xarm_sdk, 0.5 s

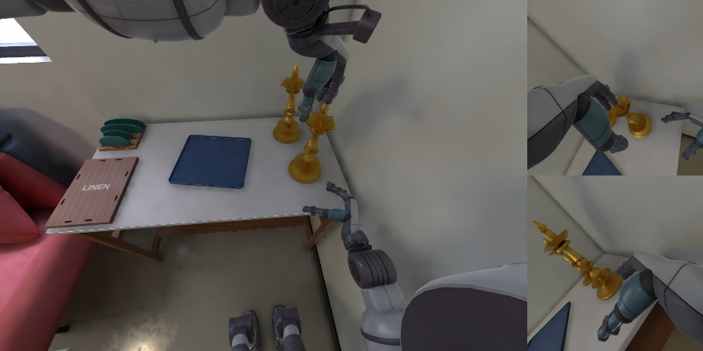R 438 -248 90, 74 57 -35, 58 -81 -8, 119, tips 21 -14 152, 30 130 154, 6 130 155. L 536 -184 402, 0 0 -100, -68 73 0, 75, tips 21 -9 153, 34 -105 155, 9 -105 155. Camera 176 -9 651, 56 -8 -82, -13 -99 0
right.set_servo_cartesian([437.6, -247.5, 89.5, -167.5, -68.9, 24.0])
right.set_gripper_position(850)
right.move_thumb(21.3, -13.6, 151.9)
right.move_index(29.9, 129.6, 153.6)
right.move_middle(5.8, 130.3, 154.5)
left.set_servo_cartesian([535.9, -184.0, 402.0, -179.9, 0.3, -137.0])
left.set_gripper_position(536)
left.move_thumb(21.3, -9.5, 153.1)
left.move_index(33.7, -105.1, 154.6)
left.move_middle(9.1, -104.7, 154.6)

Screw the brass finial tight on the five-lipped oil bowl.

right.set_servo_cartesian([438.0, -247.7, 89.5, -167.5, -68.9, 23.9])
right.move_thumb(21.2, -13.5, 151.9)
right.move_index(30.0, 129.5, 153.6)
right.move_middle(5.7, 130.2, 154.5)
left.set_servo_cartesian([534.2, -183.2, 401.1, -180.4, 0.2, -137.0])
left.set_gripper_position(578)
left.move_thumb(21.1, -6.8, 153.0)
left.move_index(33.2, -107.6, 154.6)
left.move_middle(9.2, -107.8, 154.6)
